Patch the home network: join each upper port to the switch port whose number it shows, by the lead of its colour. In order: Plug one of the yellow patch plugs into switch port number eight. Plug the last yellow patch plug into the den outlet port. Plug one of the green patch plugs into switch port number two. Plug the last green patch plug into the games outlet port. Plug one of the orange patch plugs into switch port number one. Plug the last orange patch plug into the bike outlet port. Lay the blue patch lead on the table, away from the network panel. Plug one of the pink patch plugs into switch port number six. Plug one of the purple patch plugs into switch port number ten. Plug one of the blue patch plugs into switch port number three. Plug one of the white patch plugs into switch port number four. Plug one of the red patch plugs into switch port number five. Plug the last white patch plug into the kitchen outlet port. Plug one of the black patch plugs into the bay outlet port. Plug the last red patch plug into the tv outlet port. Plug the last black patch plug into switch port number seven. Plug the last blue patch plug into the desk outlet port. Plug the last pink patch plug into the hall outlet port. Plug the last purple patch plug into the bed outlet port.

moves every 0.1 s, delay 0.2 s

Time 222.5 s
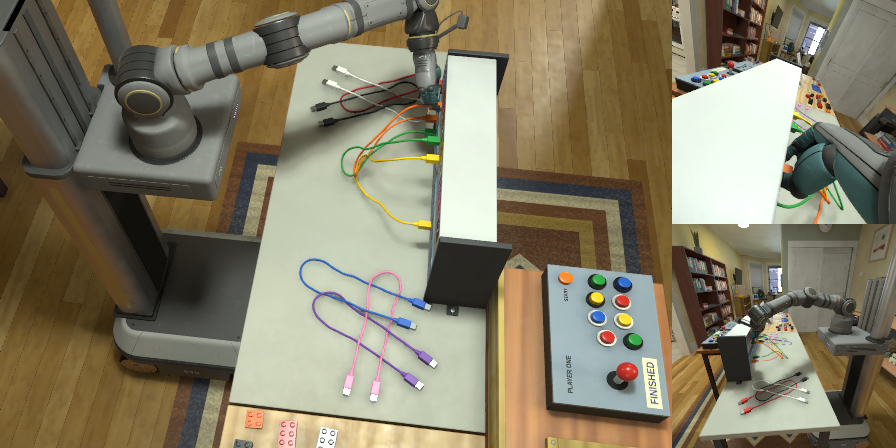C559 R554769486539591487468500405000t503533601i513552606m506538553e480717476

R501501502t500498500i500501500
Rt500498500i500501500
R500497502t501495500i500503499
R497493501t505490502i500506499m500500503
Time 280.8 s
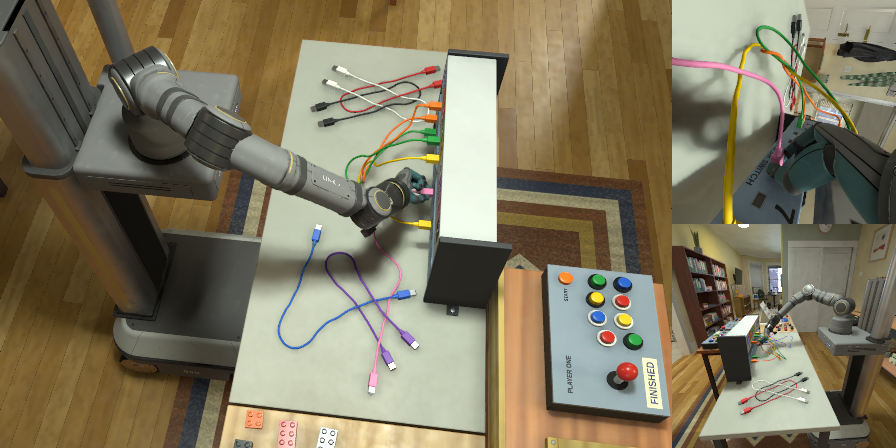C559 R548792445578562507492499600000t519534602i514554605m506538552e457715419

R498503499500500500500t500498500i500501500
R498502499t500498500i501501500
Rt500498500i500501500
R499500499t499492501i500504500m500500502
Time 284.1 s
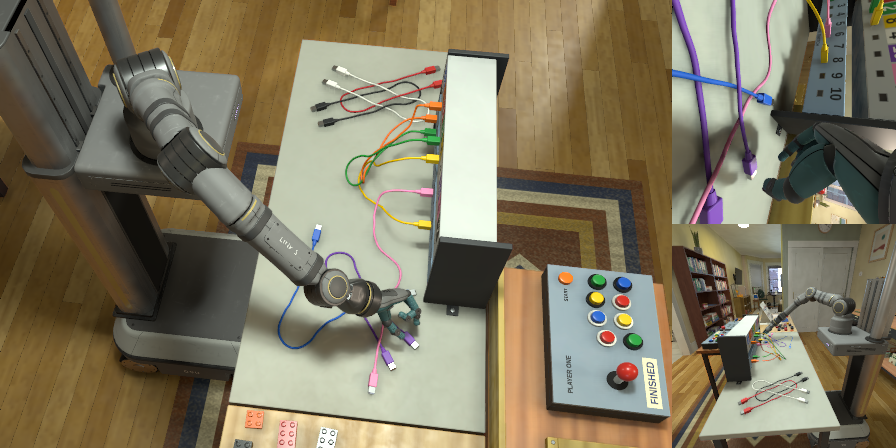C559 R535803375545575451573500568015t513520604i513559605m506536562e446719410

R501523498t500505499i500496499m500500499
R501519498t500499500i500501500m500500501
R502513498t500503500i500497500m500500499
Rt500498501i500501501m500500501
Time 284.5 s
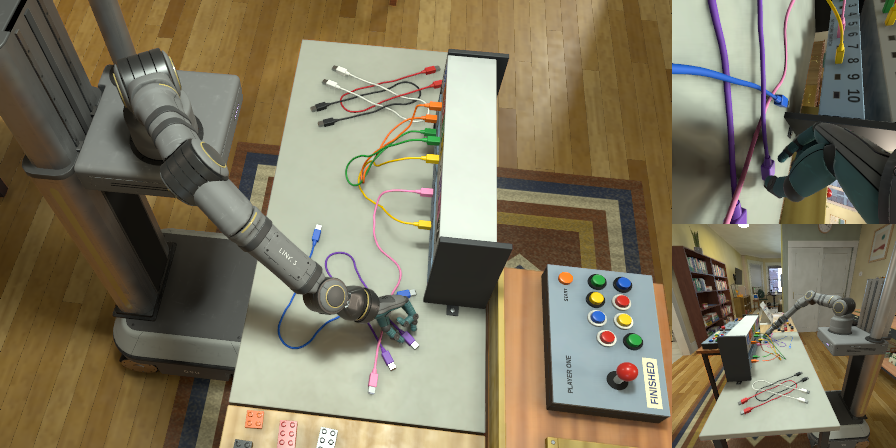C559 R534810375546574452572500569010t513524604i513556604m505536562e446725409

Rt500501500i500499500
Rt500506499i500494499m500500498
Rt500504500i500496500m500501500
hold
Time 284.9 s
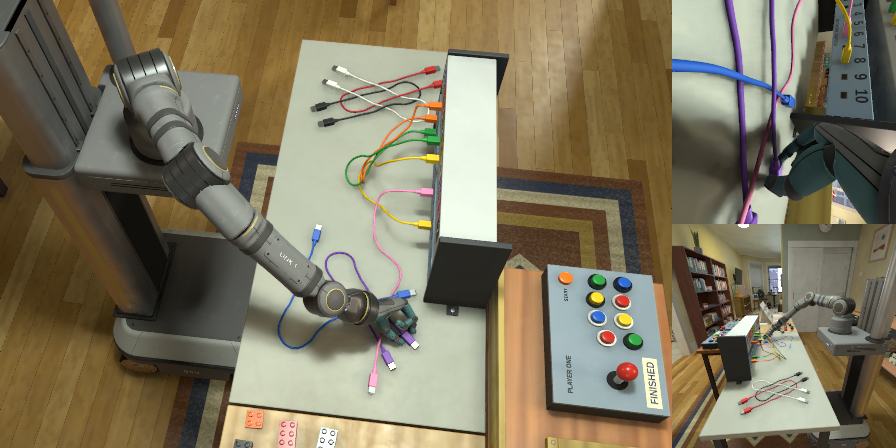C559 R535811375546574452572500569009t513524604i513556605m505536562e447726409

Rt500502501i500498501m500500502
Rt500503500i500496500
Rt499504500i500495500
Rt500503499i500497499
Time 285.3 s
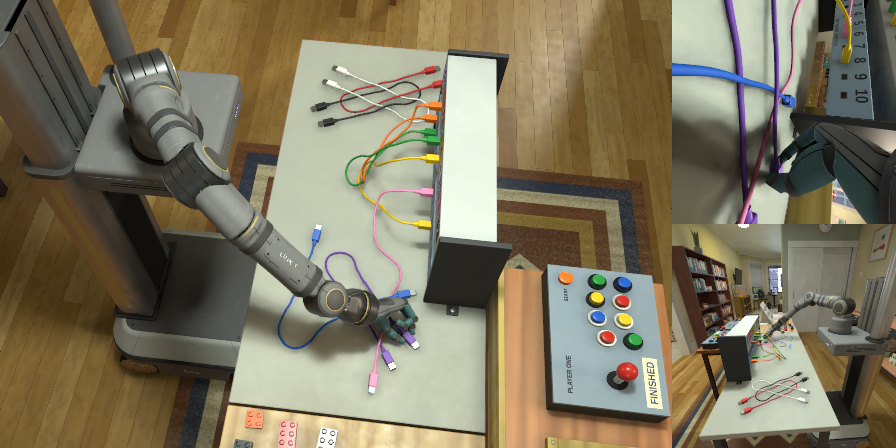C559 R535811375546574452572500569005t513527605i513553606m505537563e447726409

Rt500507498i501493498m500500498
Rt502511496i502490496m500500497
Rt501511496i502490496
R502501499t501512496i502489496m500500497
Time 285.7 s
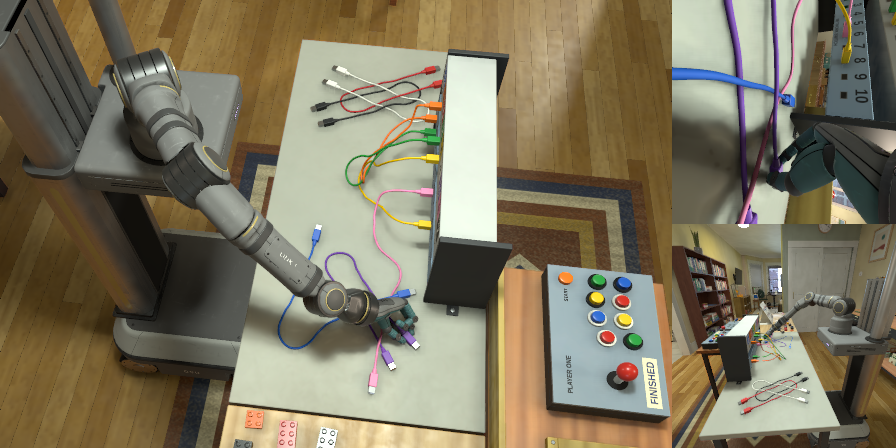C559 R535811375546574452572500569003t513528604i513551605m505537561e447726409

R502495499m500500497e485489495
R502487499
R502482498m500500497
R502481498
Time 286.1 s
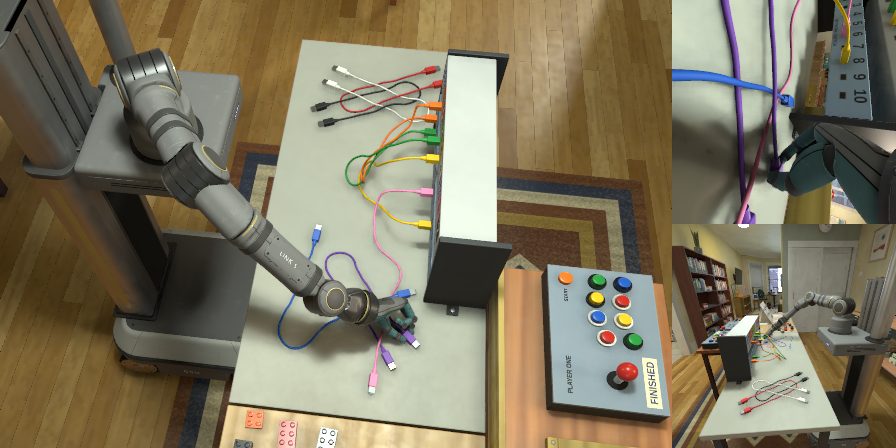C559 R535809375546574452572500569003t513528604i513551605m505537558e446725408

R502487498
R502493499m500500498
R502498499
hold
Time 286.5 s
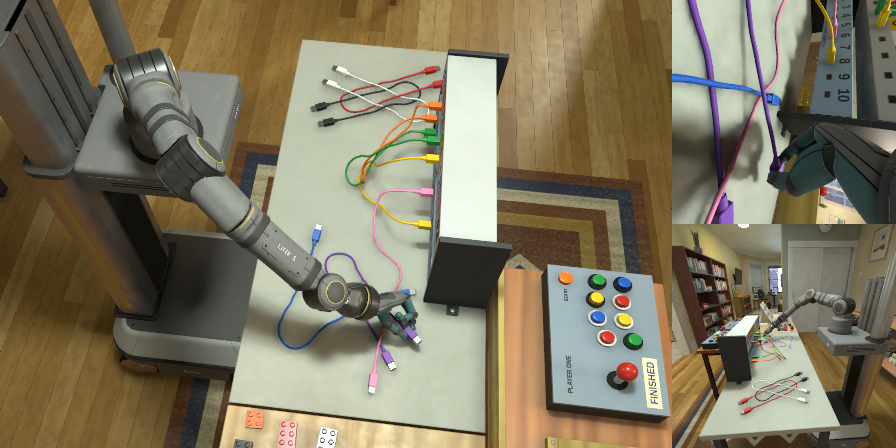C559 R535804375546574452572500569003t513528604i513551605m505537556e445721409

Rm500501498
hold
R500499499500499500500
R496494501500498500500
R489483505500494500500
R481471510500489500500
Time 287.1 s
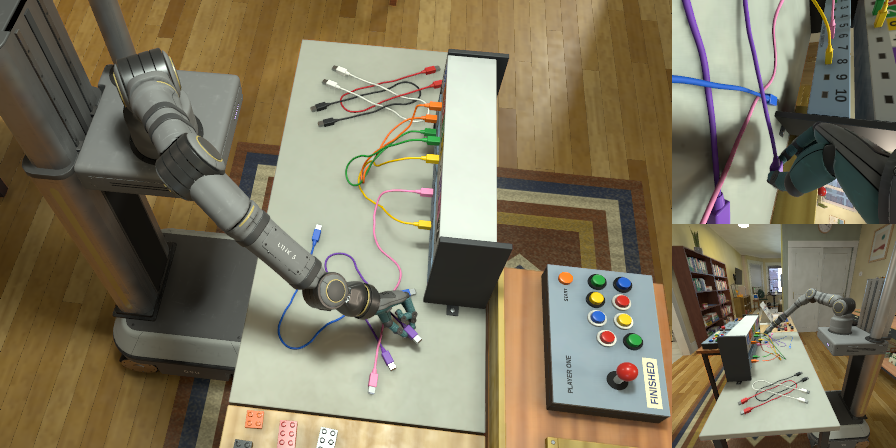C559 R534803375547574452572500569003t513528604i513551605m505538553e445720409

R473460513500485500500
R469454515500483499500
R467453517500482499500e465451511
R468455520500481500500e466455513
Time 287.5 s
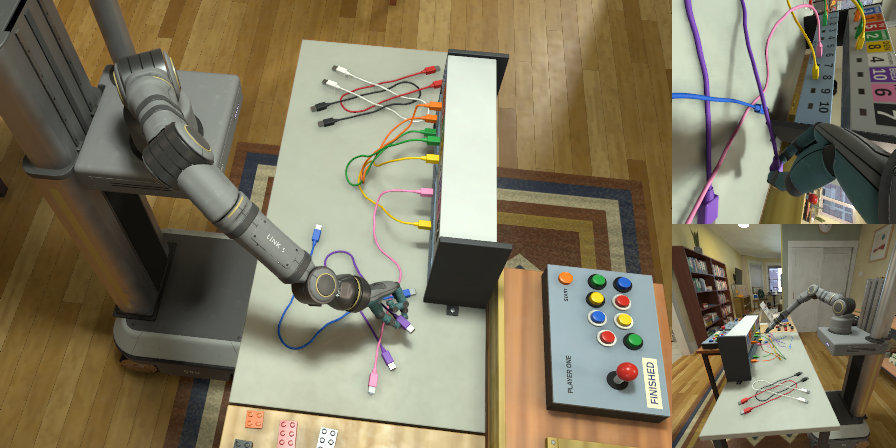C559 R528794378552574457564500577003t513528604i513551605m505538553e439708410

R472465525500479500500e471463513
R477481533500476500500
R486498541500474499500
R495513547500474499500t502511497
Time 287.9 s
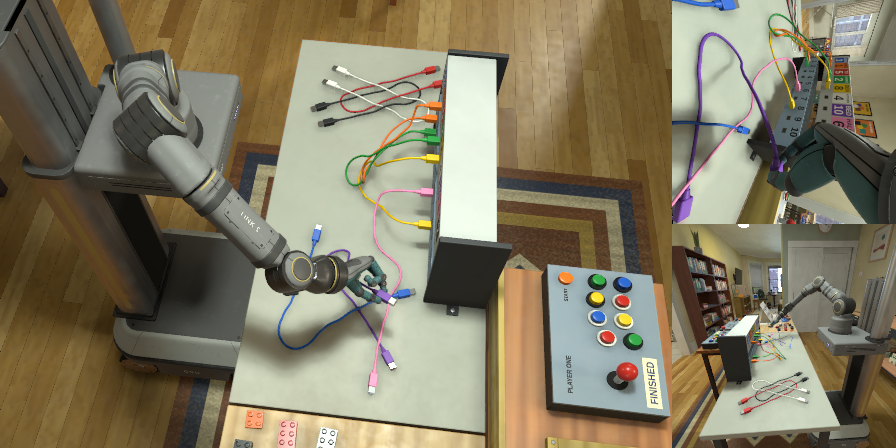C559 R518780386561573468546500589003t513528604i513551605m505538553e432698413

R507522546500477499500
R520528539500482500500
R531529529500488500500
R539528520e520522496
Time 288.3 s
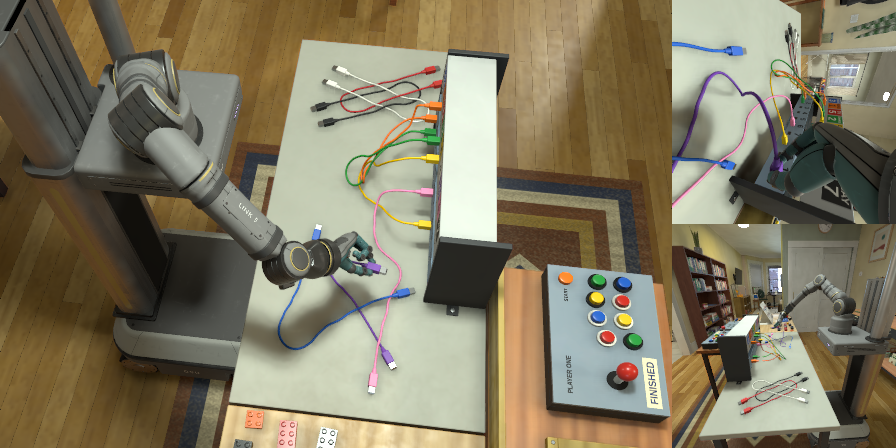C559 R517783401568572485521500598003t513528604i513551605m505538553e435700413

R539523513500497500500e519521497
R536516507e517516500
R530510503500499500500e515508504
R522505500e509501505
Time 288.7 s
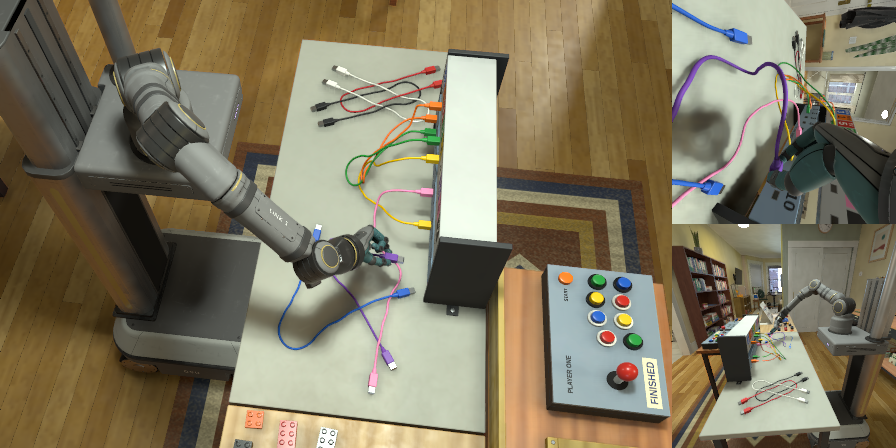C559 R528791407569572491513500599003t513528604i513551605m505538553e444708412

R515503499e504497504
hold
hold
hold
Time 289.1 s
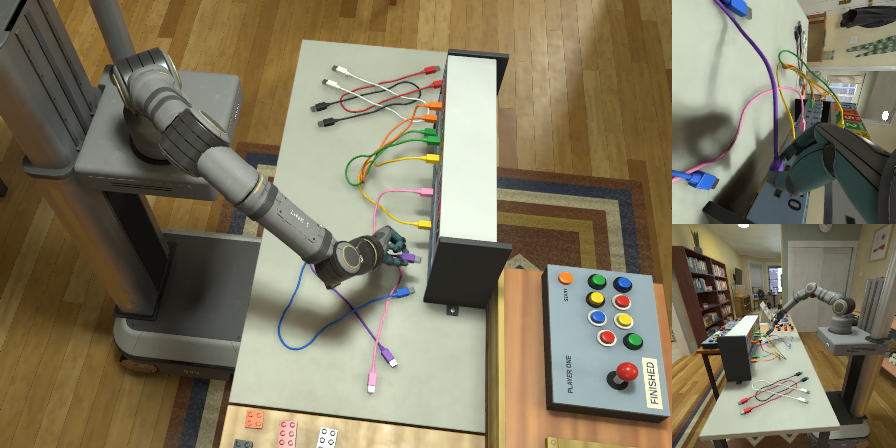C559 R534792408569572492512500599003t513528604i513551605m505538553e449711414

hold
R501501499500500497500
R501501499500500494500
R501502499499499492500
R501502499499499492500
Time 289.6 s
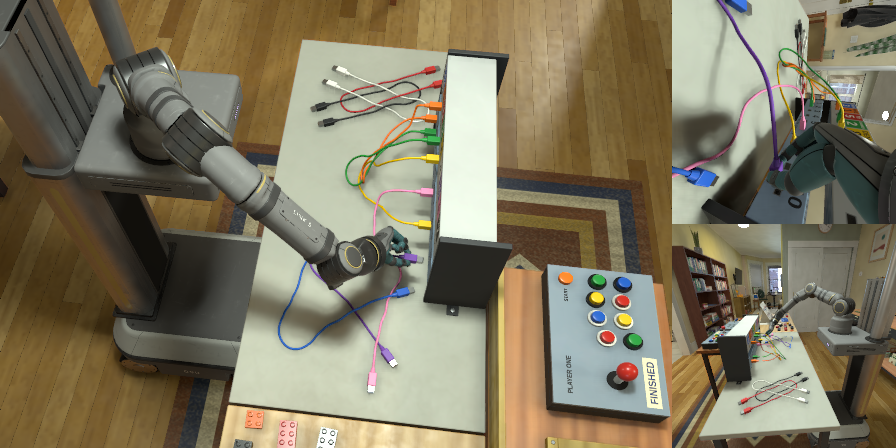C559 R535792408570571492512500599003t513528604i513551605m505538553e448711413

R501502499499499494500
hold
hold
hold
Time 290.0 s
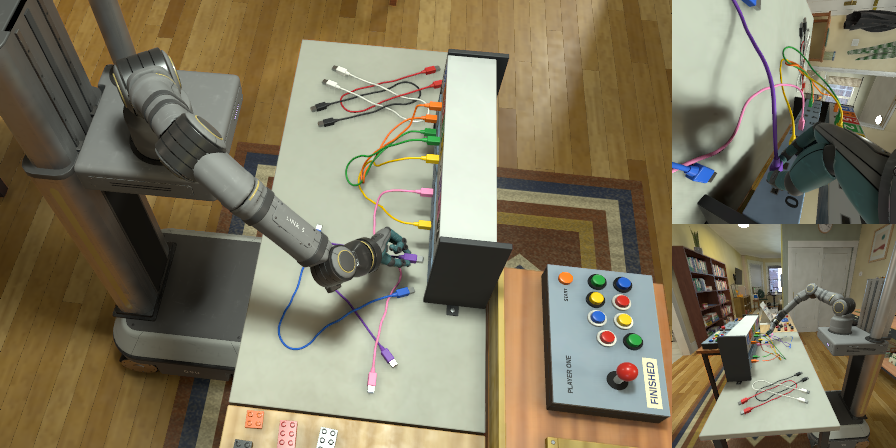C559 R535792408575565492511500599003t513528604i513551605m505538553e446712412

hold
R505503499
R508504498
R511504498
R511503498
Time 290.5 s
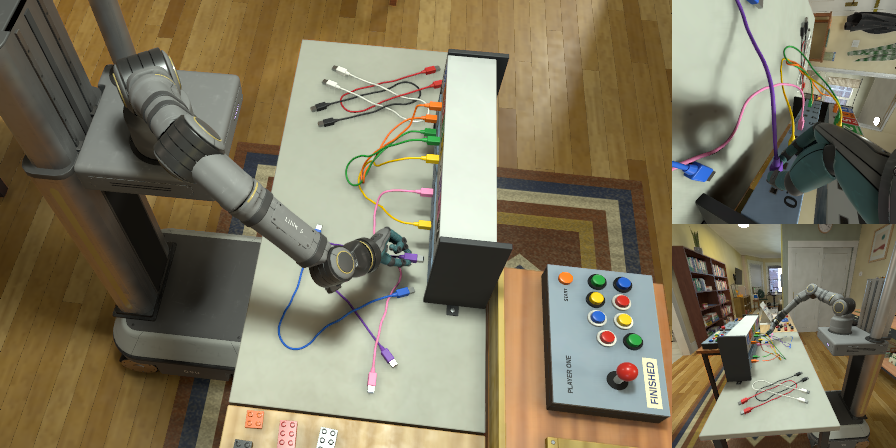C559 R535792408576565492511500599003t513528604i513551605m505538553e447713412

R511502498
R510501498
hold
hold
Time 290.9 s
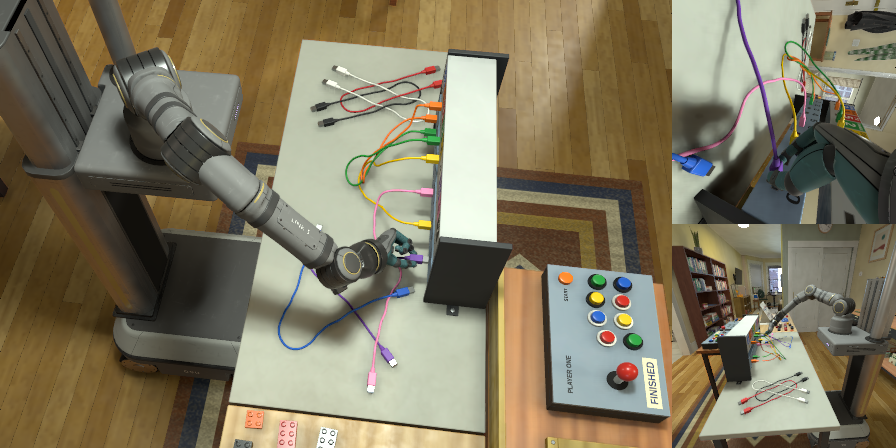C559 R538792407576565492511500599003t513528604i513551605m505538553e449715412

R504502499
hold
hold
R505502498500498500500t502520492i503482493
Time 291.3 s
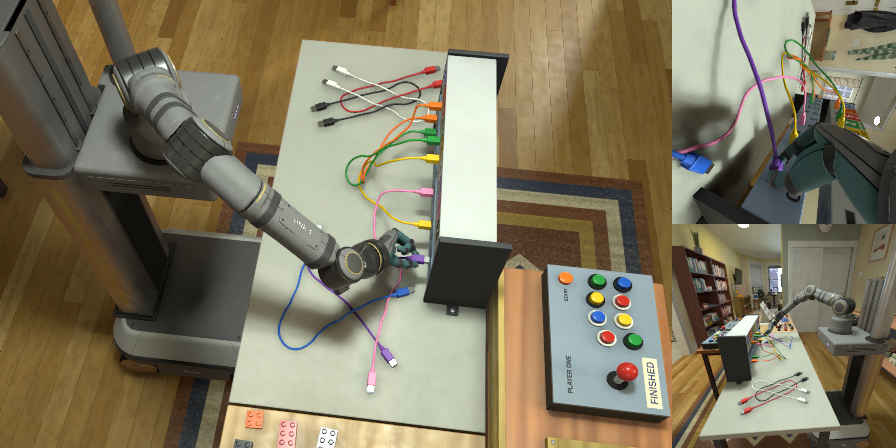C559 R539792407576565492511500599003t514528604i514551605m505538553e449715413

R507501497500495500500t503530485i505472486m500500501
R508501496500492500500t504533483i506469483
R509501496500492500500t503532483m500500499
R510502495500492500500m500500499
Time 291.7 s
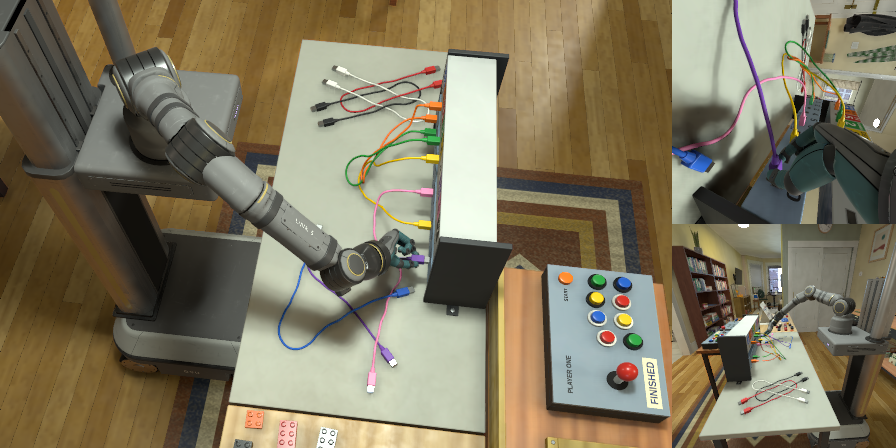C559 R539792407576565495507500600002t515530604i514551605m505538554e451716413

R511502495500492500500
R513502494500492500500
R514502494500493499500
R515503494500494499500t501528485i507467482e509507505
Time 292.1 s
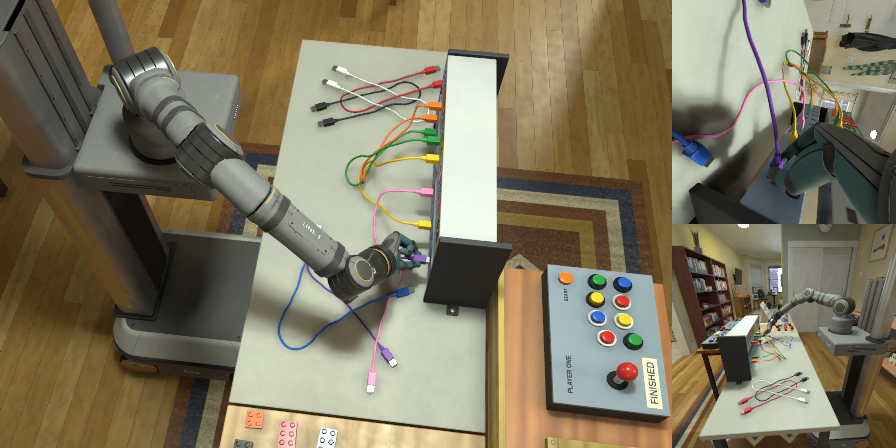C559 R540792407576565502497500600000t516532603i513552605m506538553e454721414

R516503495500496499500e507506503
R516503495e505503502
R517503495500499499500e503502502
R516503495
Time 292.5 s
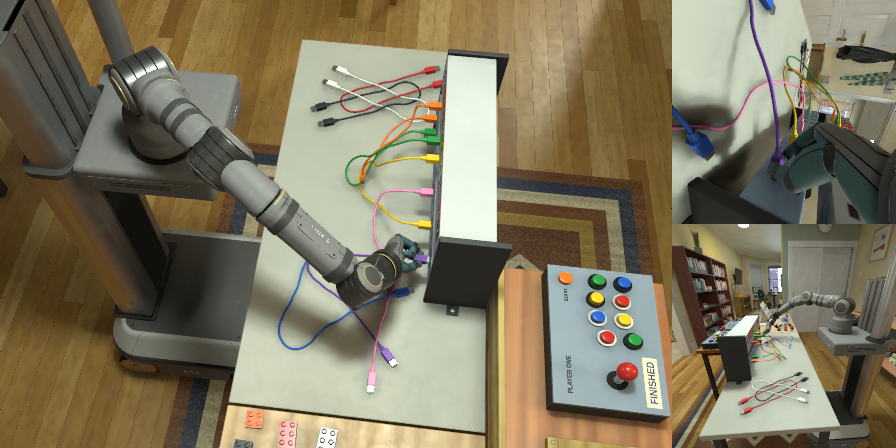C559 R542792406576565507491500600000t520536602i513555606m506538553e458725416

R515503496
hold
hold
hold
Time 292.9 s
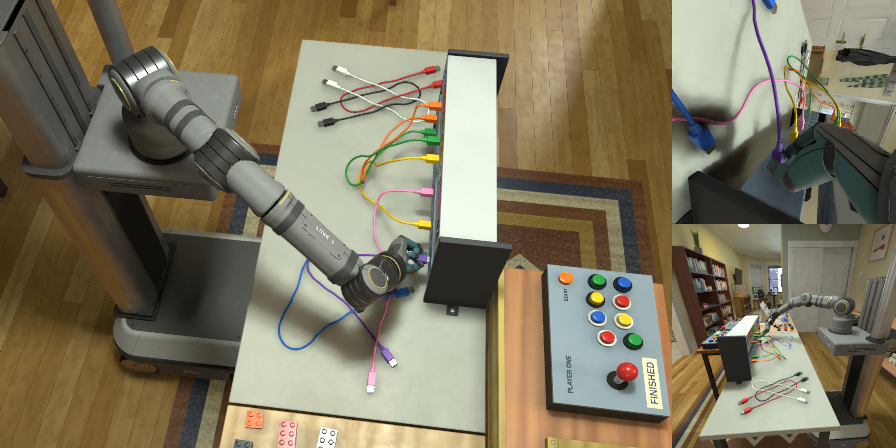C559 R543792405575565508490500599000t522538601i512556606m506538553e459727417

R512503497
R514503496
R516503495
R516503496
R515503496
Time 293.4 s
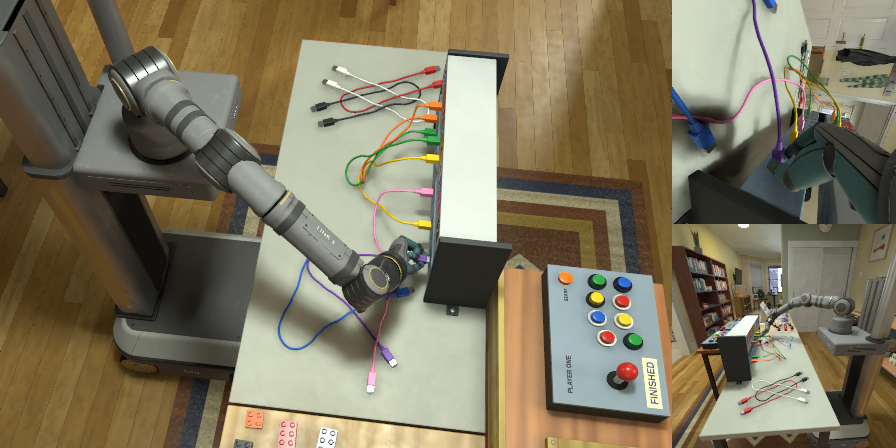C559 R544792405575565508490500599000t522538601i512556606m506538553e460729417

hold
Ri507462480
hold
hold
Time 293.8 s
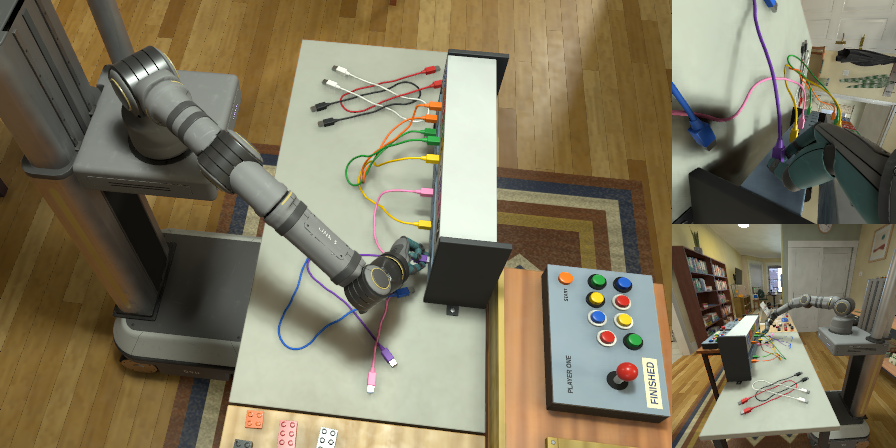C559 R544792405575565508489500599000t523538600i513556607m506538553e460730418

R506503500t494518491i506466483
R499503502t497512495i504474490
R498503503t498504499i501491498
R498503503500502500500t500500499i501501500
R495503503501505501500t501501499i501502500
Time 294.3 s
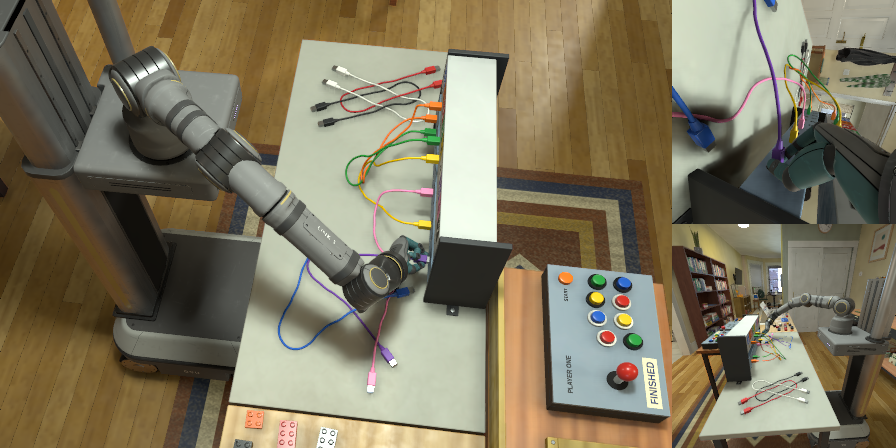C559 R543792406576565507491500600000t522536602i512556606m506538553e459726417

R491503505501510502500t501501499i501503500
R483503507501515502500t501501499i500503500
R478503508500518503500t491493502i500492499m500499510
R481504507500514503500i500490499
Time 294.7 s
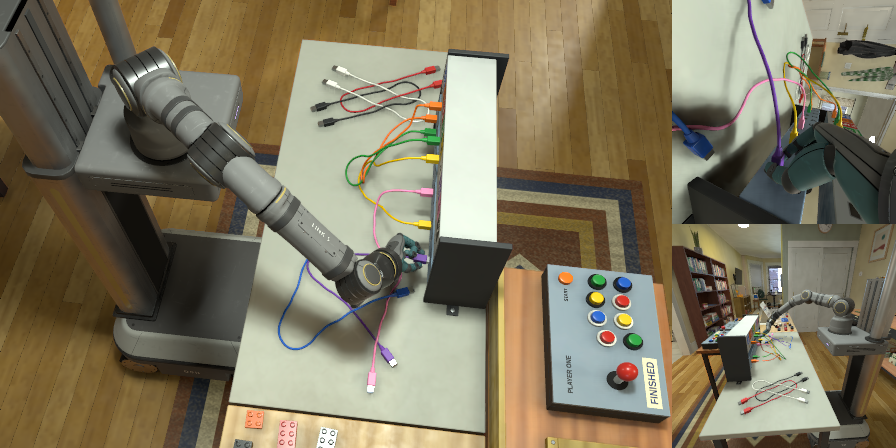C559 R541792407576565501499500600003t522532602i513559606m505538553e455719415

R490503504t492494502
R498503500i500493500
Ri501494500
R503502498i501493499
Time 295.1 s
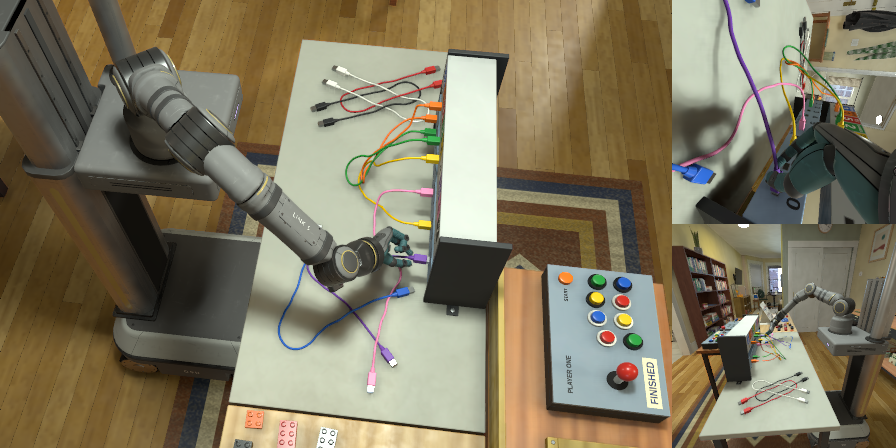C559 R535793408574567492512500599004t513526604i513549606m506537562e450711415

R504502498t500505499i501494498
R505502498t501512497i502489496m500500498
R505501496t501517495i503486494m500500497
R506501496
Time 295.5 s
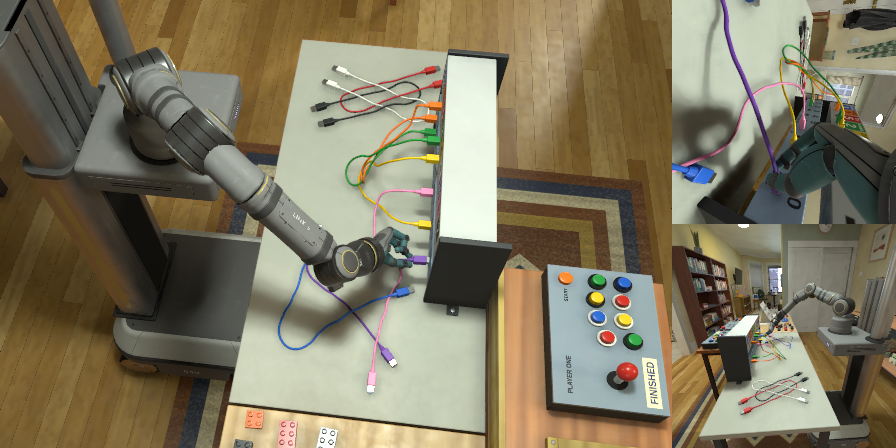C559 R536793408573567492512500599000t513527604i514543605m505537562e451711415

R508500495t501516494i503484493m500500497
R511501495t501517494i503483492m500500497
R512501495
R514501495m500500497
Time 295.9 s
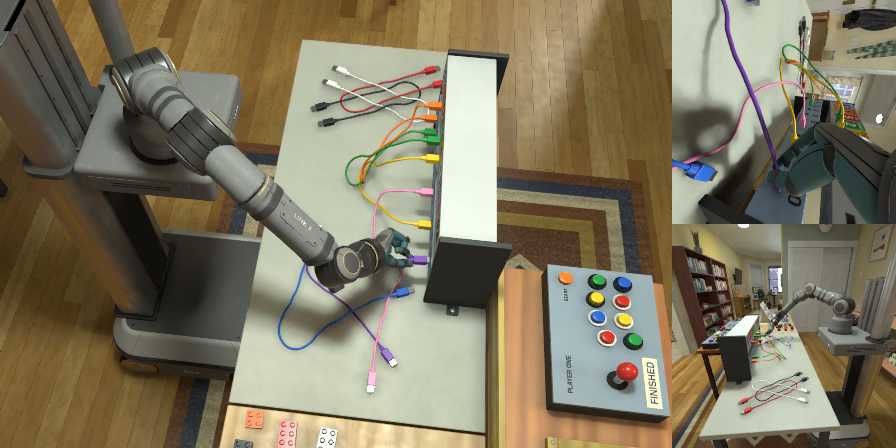C559 R536792407573568492511500599000t514529604i514543605m506537558e451712415

R515501494
hold
R514501493t500517494m500500498
R514502496
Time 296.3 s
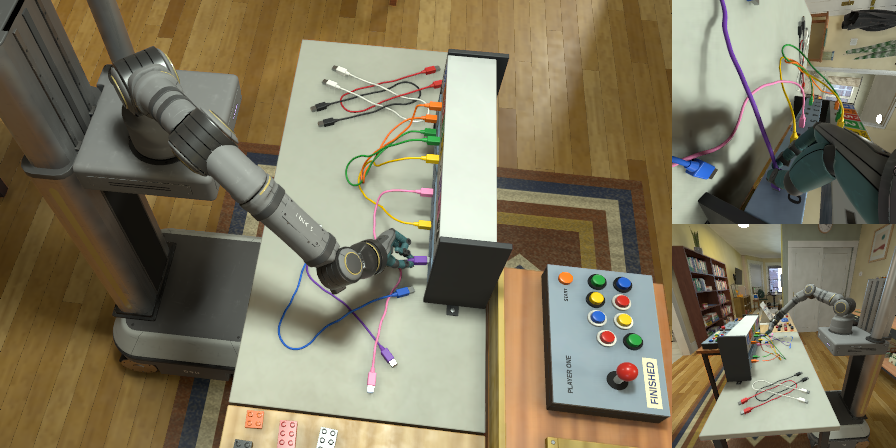C559 R537792407573568493511499599000t515529604i516543605m506537556e452713415

R515502499
Rm500501498
hold
hold
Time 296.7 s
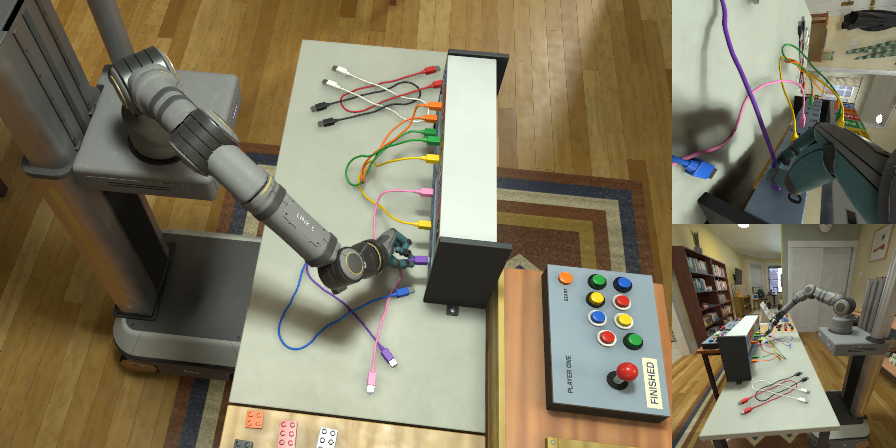C559 R538793408573568492511499599000t516530604i516544606m506537554e453713416

hold
hold
R504501497t498514495i501483493m500500501
R499501498t498505498i500494497m500499504
R498501498t497493500i498509500m500498506
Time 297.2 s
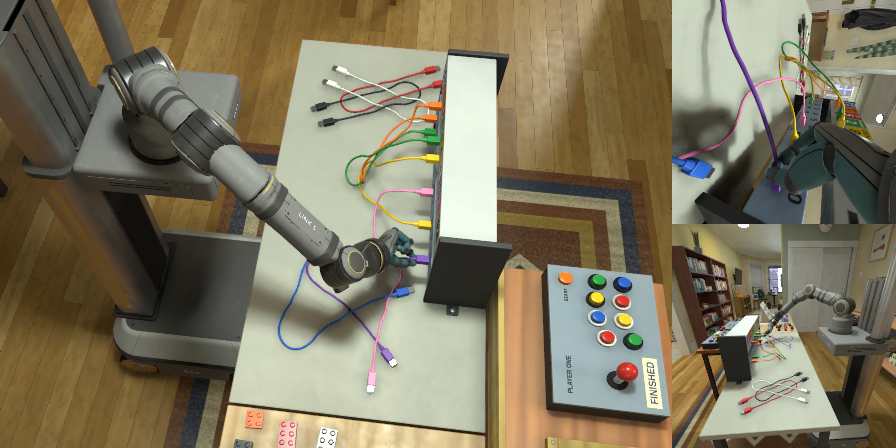C559 R538793408573568492511499599000t516531604i516544606m506538553e453713416

R498501499t497488501i499515500m500500505
R499500499t498487501i498517499m500500505
R499500499t499492500i498512499m500500505
R498497500i498504500
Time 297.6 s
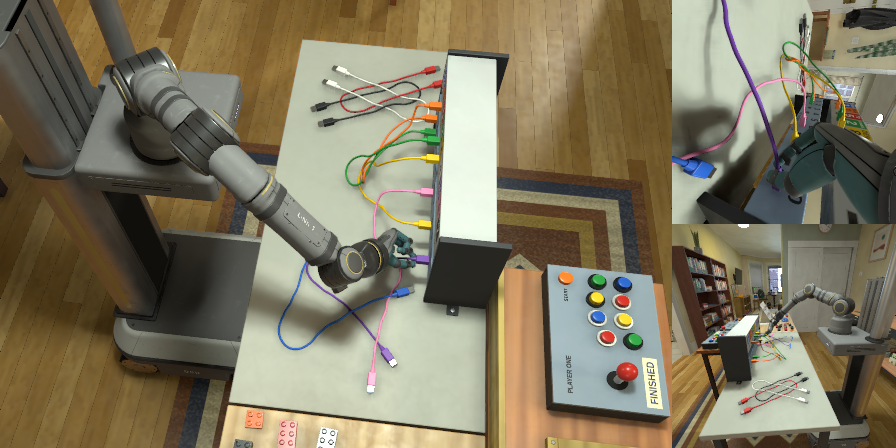C559 R537792407573567492512500599008t513524604i514553606m506537558e452712415

R495493500i499500500e484483497
R490486500500502501500
R485482500500505503500
R481483500501511507500i500499500
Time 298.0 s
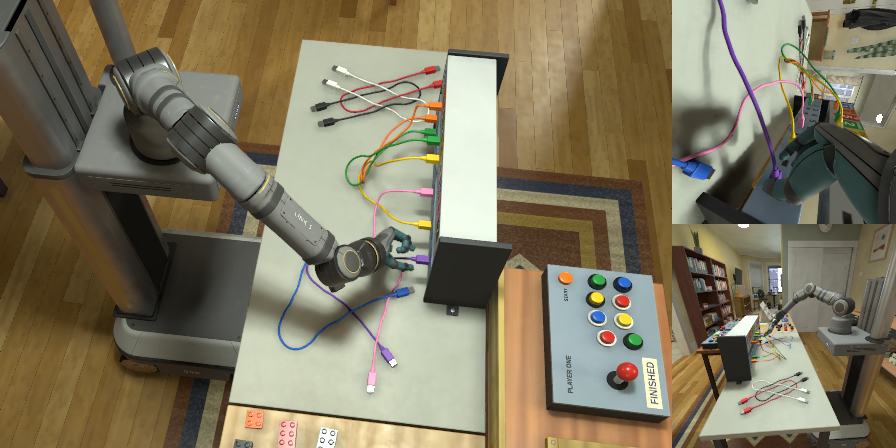C559 R536791408573567492512500599017t513519604i512561605m506536563e449709415

R480489500503517510500
R480494499504522514500
R482499497506526516500
R486500496507529517500
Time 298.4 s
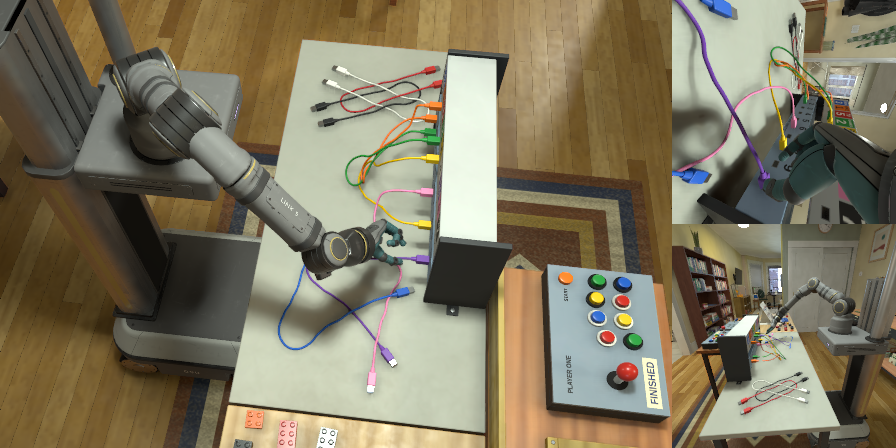C559 R529786408567573484524500597017t513519604i513560605m506536563e445699418

R492502495509530517500
R497501494510530517500
R500502493511530516500
R502501493512530515500
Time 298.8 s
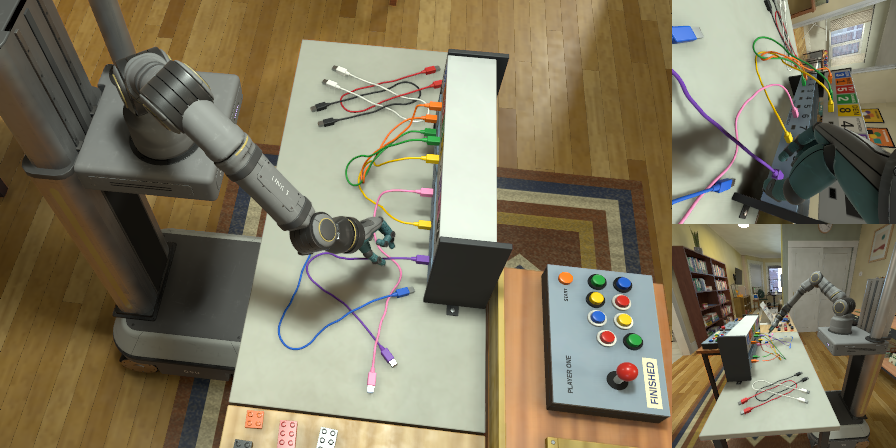C559 R524786406545585473553499585017t513519604i513560605m506536563e445692424

R502502492513531513500
R502502492514530512500e502491513
R502502492515530511500
R502501491516530509500
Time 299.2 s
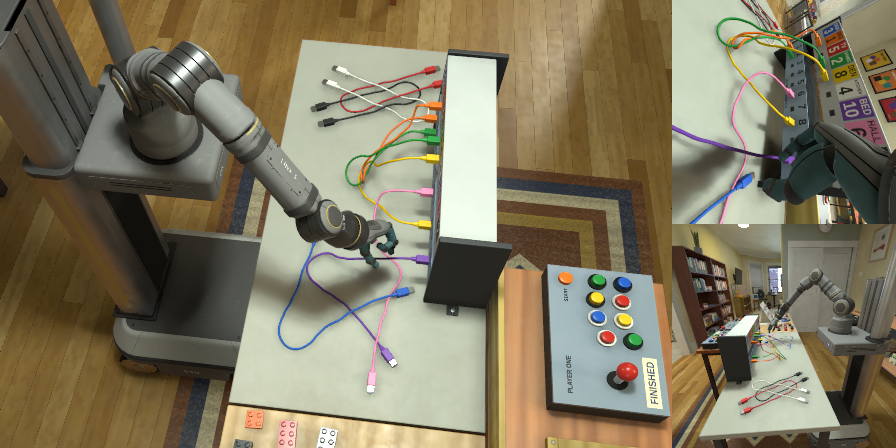C559 R523786404521594474578500563017t513519604i513560605m506536563e449690429

R502501491517530508500
R501502490518530507500
R501503490519530505500
R501503490519531504500
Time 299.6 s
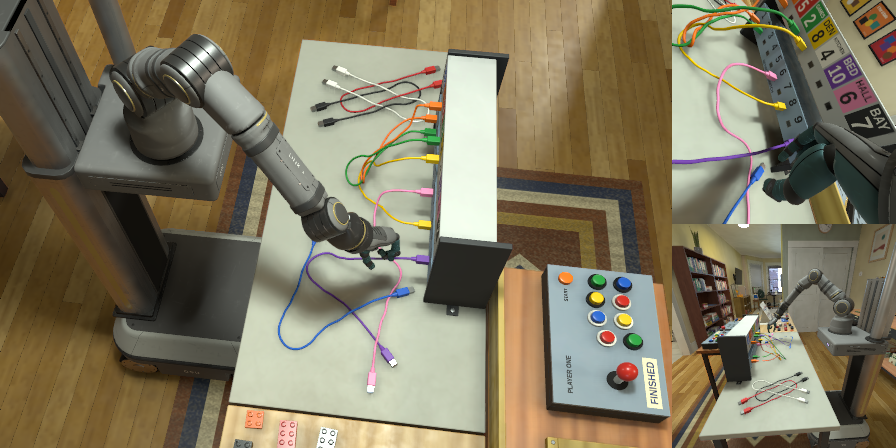C559 R522786402505599487594500534017t513519604i513560605m506536563e452690432

R500503490519531502500
R499503490519530501500
R499503490519530499500
R499503491518530497500e486494493
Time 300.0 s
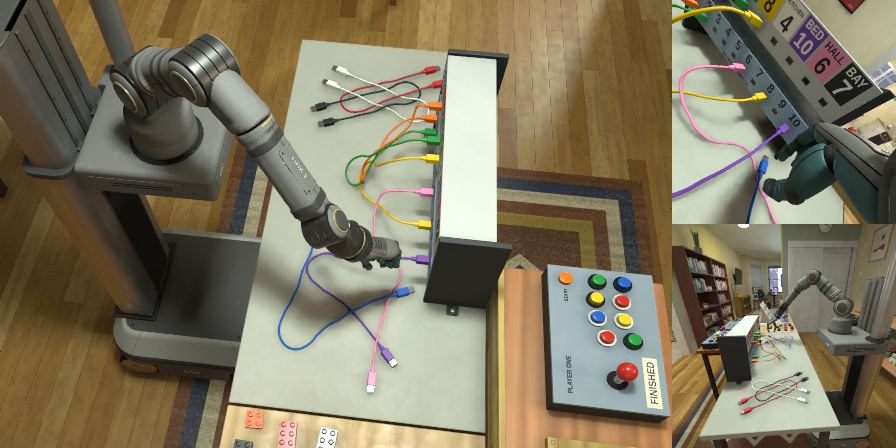C559 R521787400500600507600500501017t513519604i513560605m506536563e454691432

R498504491518530496500
R498504491517529494500
R497504491517530493500
R497503491516530491500
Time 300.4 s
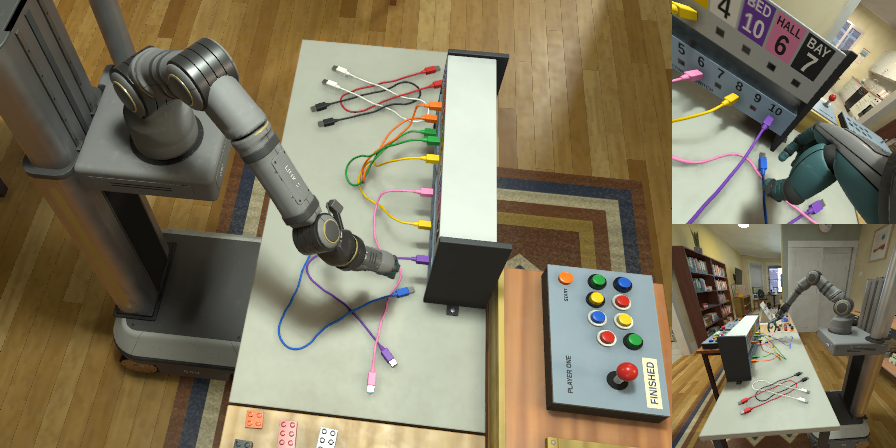C559 R520788398509596526595500468017t513519604i513560605m506536563e452691430

R496504491516530490500
R496504492515530489500
R496505493515530488500
R496504493513530487500
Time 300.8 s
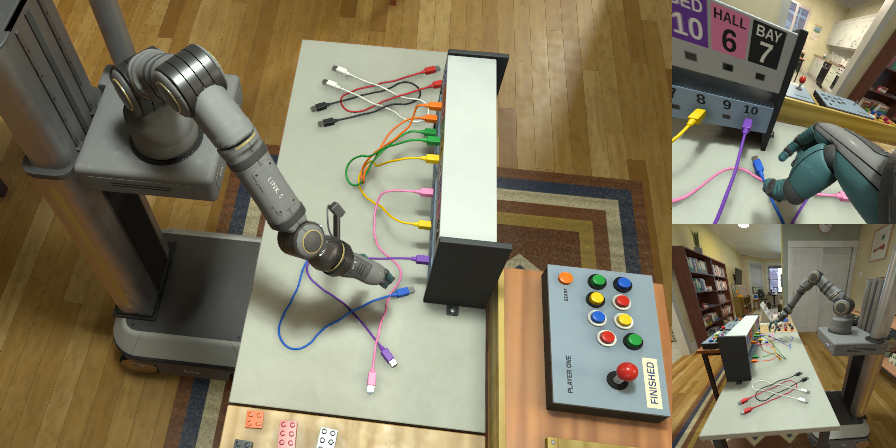C559 R520788396529588537579500439017t513519604i513560605m506536563e447691426

R496505493512530486500
R496506493510530485500
R496509493508528486500
R497514494505522488500
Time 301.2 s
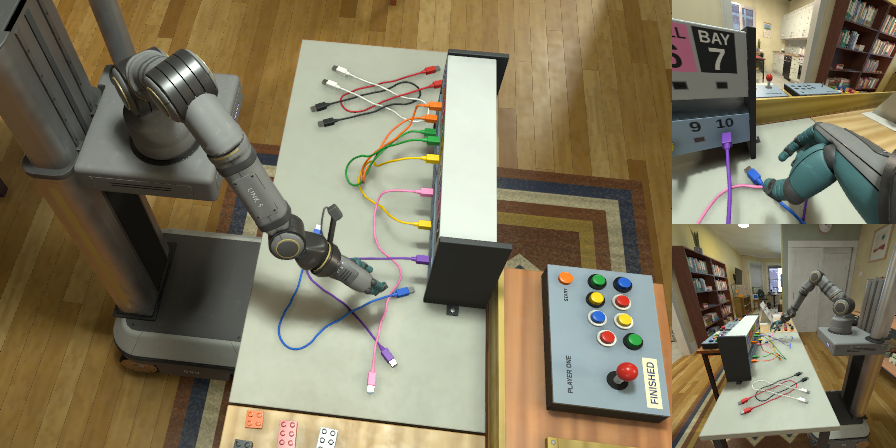C559 R519789394553577536556501417017t513519604i513560605m506536563e447691426

R498519495503516492500
R499520497502510495500
R501517499
hold
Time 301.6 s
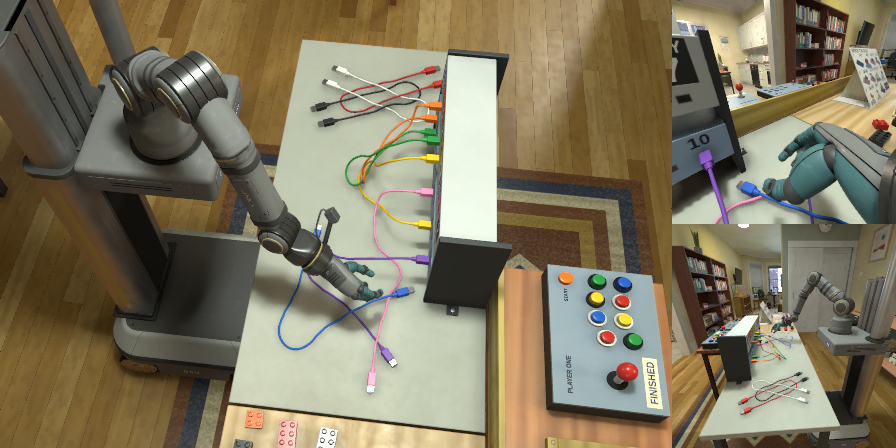C559 R518792393569567526535500406017t513519604i513560605m506536563e451695425

R501507500
hold
hold
hold
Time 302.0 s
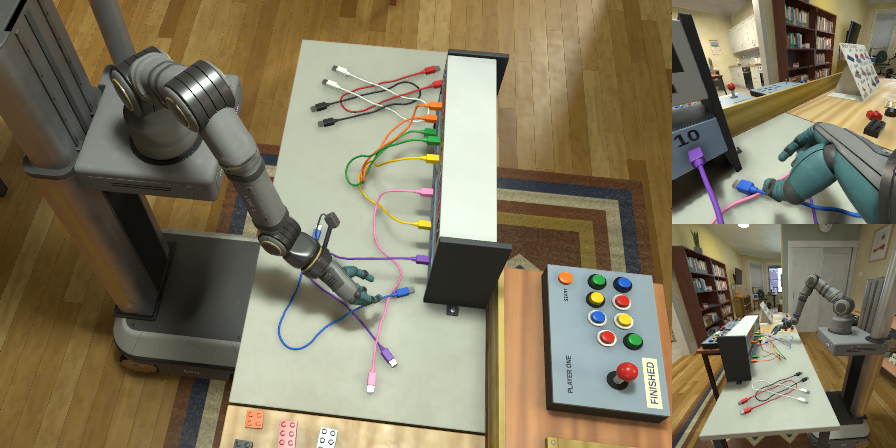C559 R518795392571566524532500405017t513519604i513560605m506536563e452697425

hold
hold
hold
R501501500
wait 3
R509504502t500501500i500498500
R518507505
R531511509499500501500t500506500i501493499m500500499
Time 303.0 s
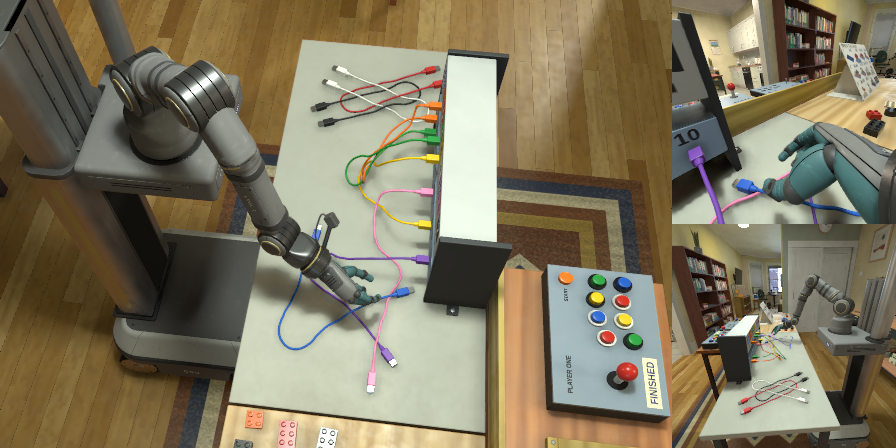C559 R518795393571566524532501405017t513519604i513560605m506536563e452697425

R540514512499499502500t500503500i500498500m499500500
R540517512t500504500i500495499m500500499
R533519510t500500501i500501501m500501500
R521521506499500501500t500503500i500497500
